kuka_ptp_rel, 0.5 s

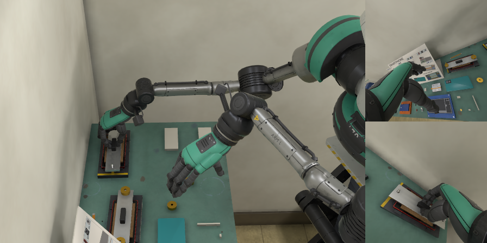R joints 32 35 -6 65 29 -58 8, 594 -475 53, 1 0 -100, 96 -29 1, 9, tips 15 35 124, 23 59 125, 6 59 125, -10 43 56, -22 42 51. L joints 103 21 -90 101 64 -86 81, 491 -37 313, 0 0 -100, -100 0 0, 96, tips 15 12 123, 21 -106 124, 4 -106 125, -13 -107 122, -28 -104 102. Torso joints 319. Base. Camera 788 680 1183, -26 -70 -67, -94 34 1

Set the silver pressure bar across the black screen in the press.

R: PTP_REL {A1 0.18, A2 0.66, A3 0.27, A4 1.96, A5 0.20, A6 -2.09, A7 0.53}
R: GRIP(14.0)
R: SET_thumb({thumb_x -1.1, thumb_y -21.1, thumb_z 6.9})
R: SET_index({index_x 1.7, index_y 11.7, index_z 3.3})
R: SET_middle({middle_x 0.3, middle_y 9.9, middle_z 3.5})
L: PTP_REL {A1 -0.01, A2 -0.03, A3 -0.01, A4 -0.07, A5 0.00, A6 0.02, A7 -0.03}
